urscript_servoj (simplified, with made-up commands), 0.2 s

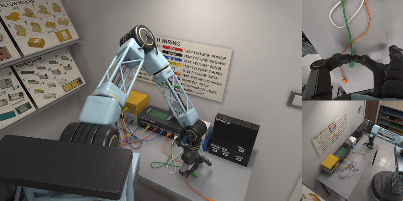R joints 2 68 -43 122 96 38 -76, 458 -328 41, 3 -3 -100, 75 -66 4, 0, tips 0 -15 157, 30 109 169, 0 8 160, -30 115 165. Torso joints 678. Base. Camera -403 -237 975, 85 12 -52, 15 -99 2
servoj([0.0273, 1.1789, -0.7437, 2.1265, 1.6824, 0.6634, -1.3241])
rq_move(255)
set_thumb([0.000, -0.015, 0.157])
set_index([0.030, 0.109, 0.169])
set_middle([0.000, 0.008, 0.160])
set_ring([-0.030, 0.115, 0.165])
set_torso([0.678])
set_base([0.000, 0.000, 0.0000])

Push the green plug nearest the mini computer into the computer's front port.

servoj([0.0266, 1.1746, -0.7463, 2.1281, 1.6710, 0.6639, -1.3162])
set_thumb([0.000, -0.013, 0.156])
set_index([0.030, 0.108, 0.169])
set_middle([0.000, 0.002, 0.157])
set_ring([-0.030, 0.113, 0.167])
set_base([0.000, 0.000, 0.0003])
